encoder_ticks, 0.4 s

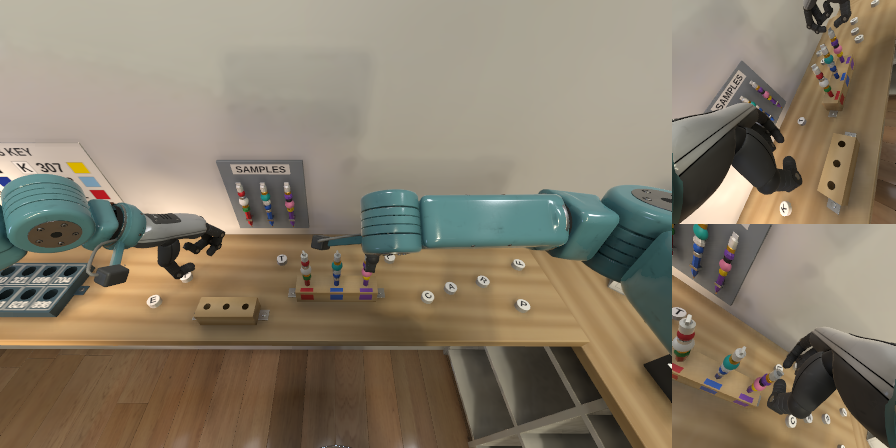R joints 84 25 -89 118 43 -101 101, 453 -69 141, 0 0 -100, 98 -20 0, 12, tips 16 28 107, 18 64 107, 7 45 64. L joints 65 73 -64 127 69 -57 20, 429 249 153, 0 0 -100, -82 58 0, 15, tips 17 -26 107, 17 -68 108, 6 -44 74. Torso joints 349. Base. Head 0 45. Camera 135 0 547, 71 0 -71, 0 -100 0
3002,2331,1041,3394,2532,904,3193,12,16,28,107,18,64,107,7,45,64,2789,2881,1314,3491,2837,1404,2272,15,17,-26,107,17,-68,108,6,-44,74,349,0,0,2048,2048,2560

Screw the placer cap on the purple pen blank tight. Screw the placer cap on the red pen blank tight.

3024,2405,1028,3429,2544,1061,3014,14,16,26,106,18,67,107,7,43,73,2788,2881,1314,3491,2835,1404,2272,15,17,-26,107,17,-67,108,6,-44,74,349,0,0,2048,2048,2560
